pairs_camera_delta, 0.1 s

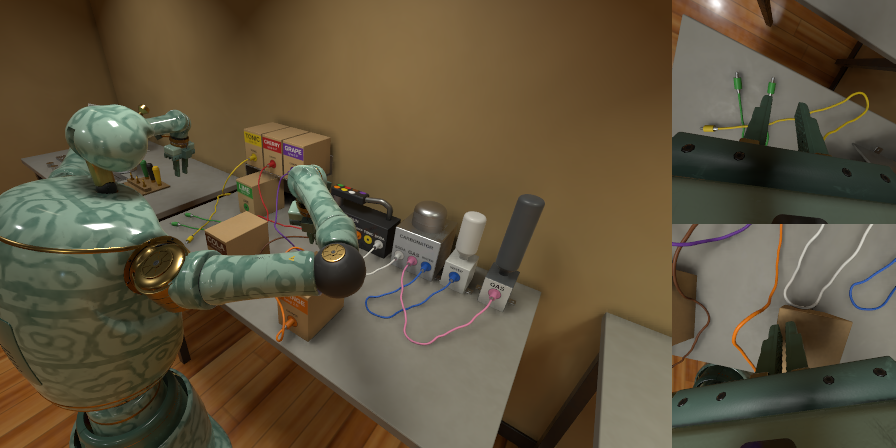R -59 43 925, 4 68 73, 98 13 -17, 6. L -631 -212 1346, -21 80 56, 40 -45 80, 28. Base. Camera 732, 4 -86 -51

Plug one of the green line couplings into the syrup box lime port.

R: position x=+0 y=+0 z=+0 grip=+2 | L: position x=+0 y=+0 z=+0 | base forward=-6 left=-35 turn_left=+0.0
